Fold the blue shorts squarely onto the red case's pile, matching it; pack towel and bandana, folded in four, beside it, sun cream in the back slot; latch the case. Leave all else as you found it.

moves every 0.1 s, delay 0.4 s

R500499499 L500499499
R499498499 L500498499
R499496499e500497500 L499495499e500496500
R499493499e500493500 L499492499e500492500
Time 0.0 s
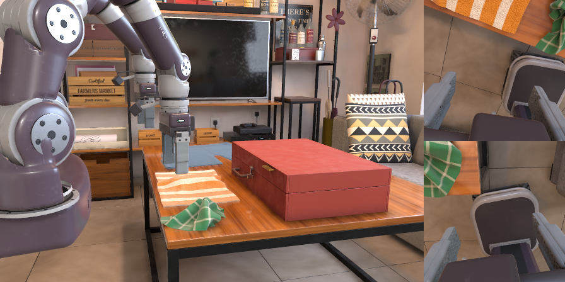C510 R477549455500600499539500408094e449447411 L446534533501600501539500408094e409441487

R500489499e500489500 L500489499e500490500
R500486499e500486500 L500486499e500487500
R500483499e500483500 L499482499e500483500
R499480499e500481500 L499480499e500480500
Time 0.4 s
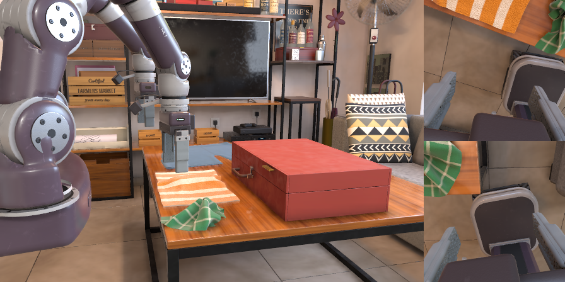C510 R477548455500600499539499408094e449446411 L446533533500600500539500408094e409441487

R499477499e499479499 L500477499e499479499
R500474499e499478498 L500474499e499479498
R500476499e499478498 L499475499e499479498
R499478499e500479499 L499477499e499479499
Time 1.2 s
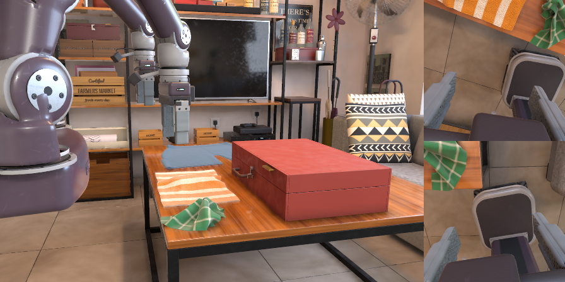C510 R477531455500600499539499408094e448431410 L446516533501600500539500408094e408426486

R499479499e500480500 L500479499e500480500
R499479499e500480500 L500479499e500480500
R499480499e500480500 L499480499e500480500
R500480499e500480500 L499480499e500480500
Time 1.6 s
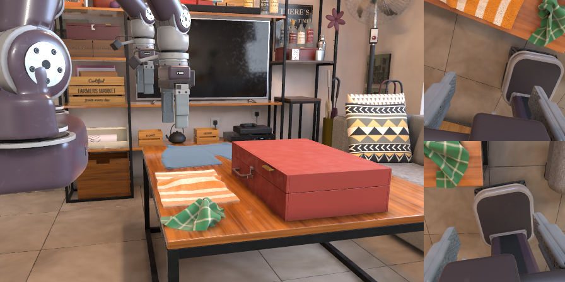C510 R477522455500600499539499408094e448422410 L446507533500600500539500408094e408417486

R500480499e500480500 L500480498e500480500
R500479499e500480500 L500478498e500480499
R499479499e500480500 L499478499e500480500
R499480499e500480500 L499479499e500480500
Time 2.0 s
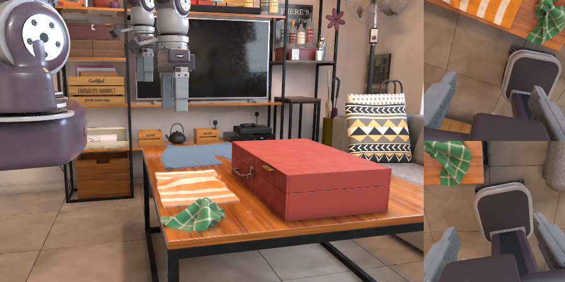C510 R477513455500600499539499408094e448413410 L446498533500600500539500408094e408408486

R499480499e500480500 L499480499e500480500
R500480498e500480500 L500480499e500480500
R500480499e500480500 L500480499e500480500
R500480499e500480500 L500480498e500480500
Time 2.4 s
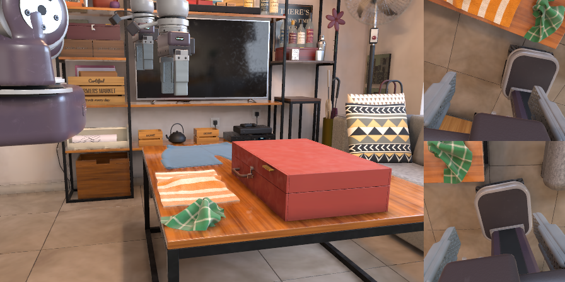C510 R477504455500600499539499408094e448404410 L446489533500600500539500408094e408399486

R499478499e500480499 L499478498e500480499
R499479499e500480499 L499478499e500480500
R499480499e500480500 L499480499e500480500
R500479498e500480500 L500479499e500480500
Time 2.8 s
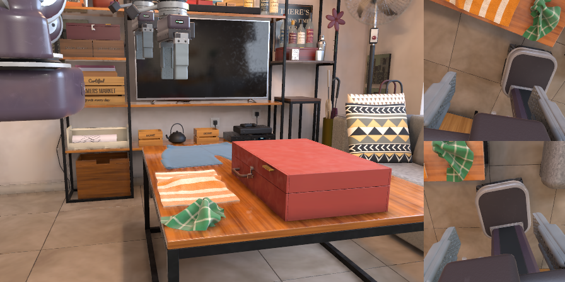C510 R477496455500600499539499408094e448396411 L446481533500600500539500408094e408390486

R500480498e500480500 L500479499e500480500
R499479499e500480500 L499479499e500480500
R499479499e500480500 L499479498e500480500
R500479499e500480500 L499479498e500480499
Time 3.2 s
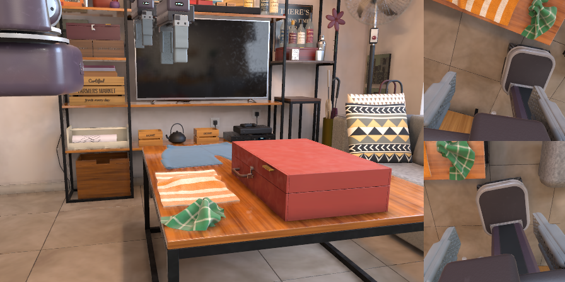C510 R477487455500600499539499408094e448387411 L446472533500600500539500408094e408381486

R500480499e500480500 L499479499e500480500
R499480498e500480500 L500480499e500480500
R499479499e500480500 L500479499e500480500
R499479499e500480500 L499479498e500480500
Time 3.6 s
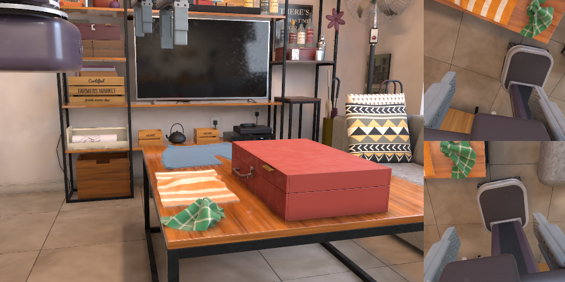C510 R477477455500600499539499408094e448376410 L446462533500600500539500408094e408370486

R500479499e500480500 L499479498e500480500
R500480498e500480500 L500479499e500480500
R499480498e500480500 L500479499e500480500
R499481499e500480500 L499480498e500480500
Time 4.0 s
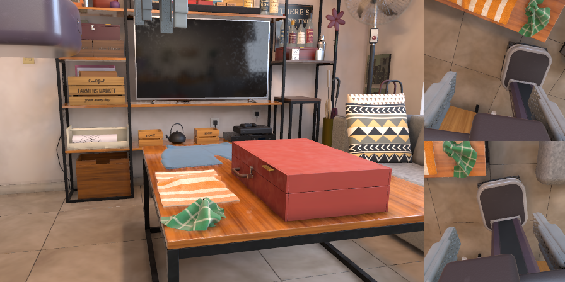C510 R477469455500600499539499408094e448369410 L446454533500600500539500408094e408364486

R499482499e501481501 L499482498e501481501
R500485499e502482502 L499485499e502482502
R500488499e501486502 L500488499e501486502
R499492499e500491500 L500492499e500491500
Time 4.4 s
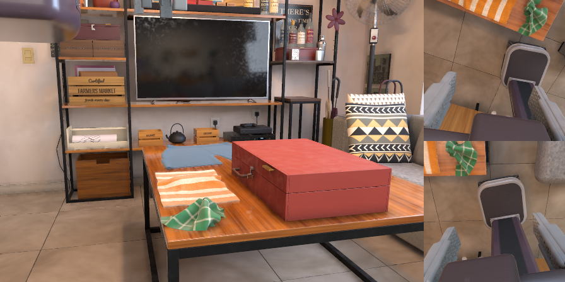C510 R477461455500600499539499408094e448360410 L446445533500600500539500408094e408355486

R499495498e500496499 L499495499e500496500
hold
hold
L500498498
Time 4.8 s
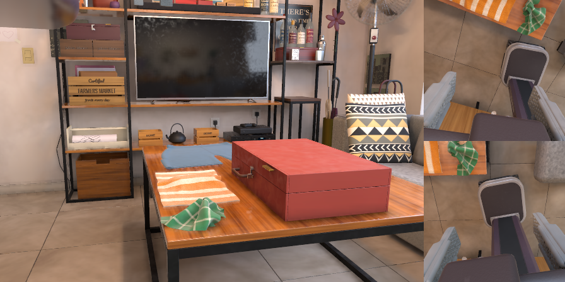C510 R477455456500600499539499408094e449353411 L446440533500600500539500408094e409347487

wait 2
R504493499501502498500 L502497504502494498500
R509488499502503496500 L504495510503488496500
R511485498502503495500 L505494511503487496500
R511485498502504494500 L505494511504487496500
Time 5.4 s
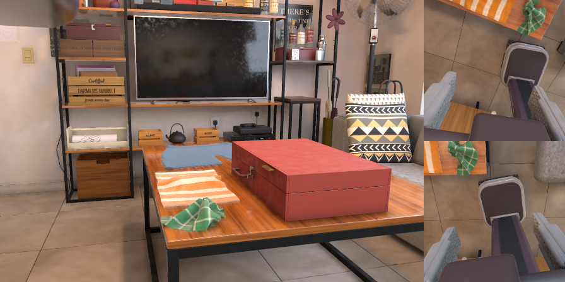C510 R477454455500600499539499408094e449352411 L446439533500600500539500408094e409346487

R511485499502504494500 L505494512504486496500
R511485499502504495500 L505494512504486495500
R511485498502504495500 L505494511504487495500
R511486498502504494500 L504494511504487496500
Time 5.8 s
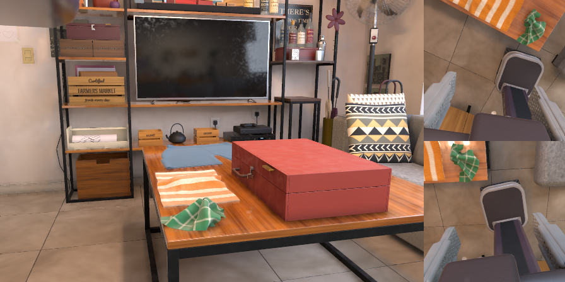C510 R480450455505600501536499407094e448350409 L448438537504600504551501414094e409346487

R511486498502504494500 L504494512504486496500
R510486499502503495500 L504494511503487496500
R506491499 L503496506502493497500
L501498501501498499500
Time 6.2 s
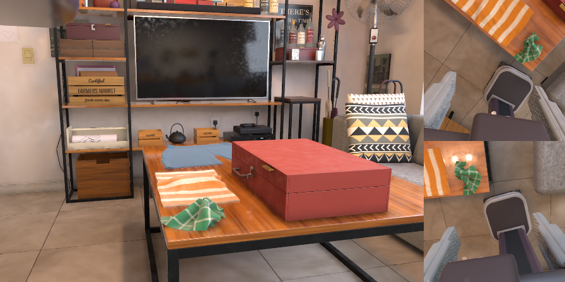C510 R485444455513599504530500405094e446349405 L450436543510599511568501427094e408346488

hold
hold
hold
hold
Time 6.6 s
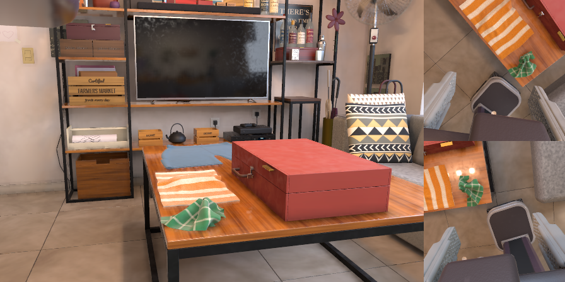C510 R489439455520598505526500403094e445347403 L452434548513598516580500439094e409347488

R499498498 L499498497
R498498497 L498497496
hold
hold
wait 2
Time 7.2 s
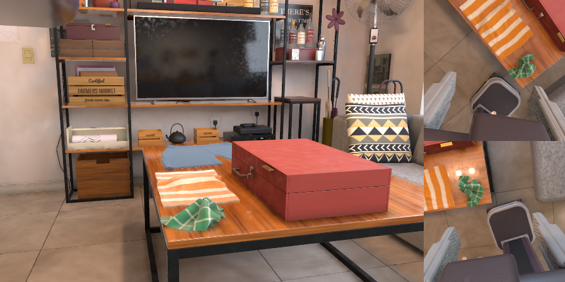C510 R489439455520598505526500403094e445347403 L452434547513598517580500440094e409346488

B500503500
B501508499
B503515497
B504522496
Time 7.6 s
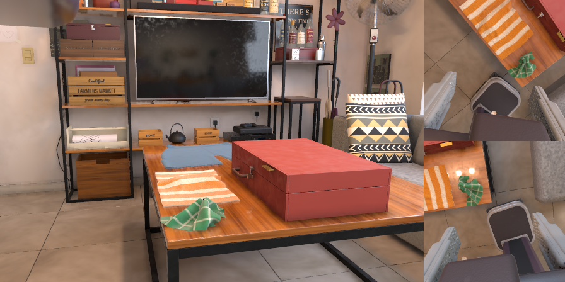C510 R489439455520598505526500403094e445347403 L452434547513598517580500439094e408346488

L499501503 B505528496
B507534495
B508541494
B508546493
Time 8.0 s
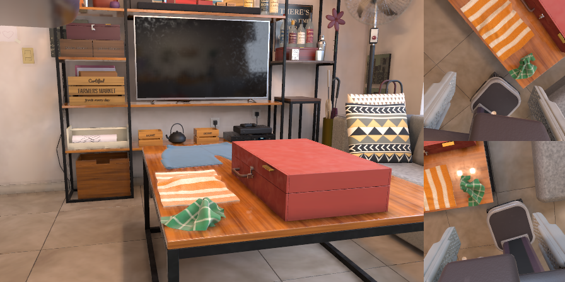C510 R488439458520598506525500403094e444347406 L452433550513598517579500439094e408346491

B509550492
B510555492
B511559491
B511562491
